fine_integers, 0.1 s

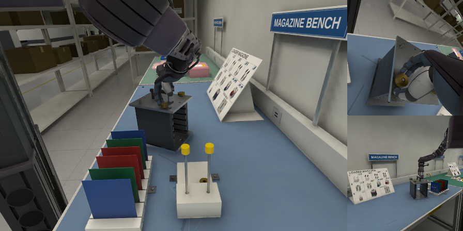R 331 -148 182, 1 -1 -100, -15 99 -1, 32, tips 12 17 104, 20 62 105, 5 62 106, -8 34 55, -18 33 50. Base. Camera 78 -677 415, 43 80 -43, 87 -49 -6
33109,-14811,18225,-2351,31249,-109,3240,1248,1682,10405,1977,6168,10515,507,6195,10561,-837,3372,5535,-1754,3273,4980,0,0,0

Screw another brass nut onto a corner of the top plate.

33081,-14546,18301,-10696,29538,-25,3252,1276,1689,10407,1966,6188,10518,504,6211,10541,-844,3447,5478,-1799,3269,4915,3,1,2
